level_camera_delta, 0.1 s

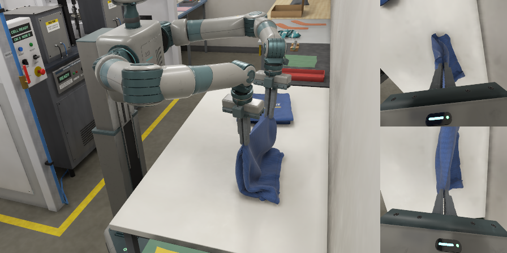R 144 635 1016, 6 99 10, 83 0 -55, 4. L 263 634 1196, -6 100 -8, 83 1 -55, 6. Base. Camera 1687, -4 49 87, 100 7 0

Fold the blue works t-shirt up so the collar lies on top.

R501499503500500500496 L501499503500500500501 B502495500
